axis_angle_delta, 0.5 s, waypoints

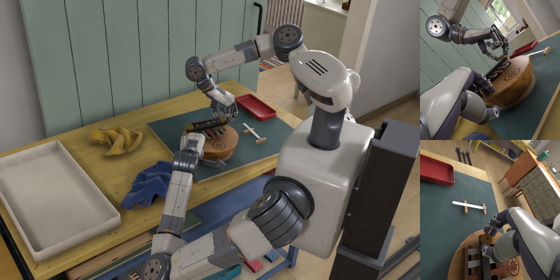R 488 -311 921, 0 0 -100, -89 -46 0, 22, tips 15 29 124, 24 66 125, 6 66 125, -10 40 66, -21 39 59. L 476 -129 878, 24 -54 -81, -32 74 -59, 30, tips 15 -24 124, 21 -69 126, 4 -69 126, -12 -70 122, -27 -72 109. Base. Camera -140 915 1748, 40 -73 -56, -86 -51 4

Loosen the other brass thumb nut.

right position: 0.1 -0.1 -0.3; rotation: 0.01 -0.01 1.00 10.0; gripper: 0.0; thumb: 0.7 4.8 -2.7; index: -0.4 -2.7 -1.2; middle: -0.2 -2.4 -1.2; ring: 0.0 0.0 -0.5; little: 0.0 0.0 -0.3
left position: 0.0 0.0 -0.8; rotation: 0.74 0.67 -0.01 1.3; gripper: 1.5; thumb: 0.0 0.0 0.0; index: 0.0 0.0 0.0; middle: 0.0 0.9 -0.2; ring: 0.0 0.0 0.0; little: 0.0 0.0 0.0
base: 0.0 0.0 0.0
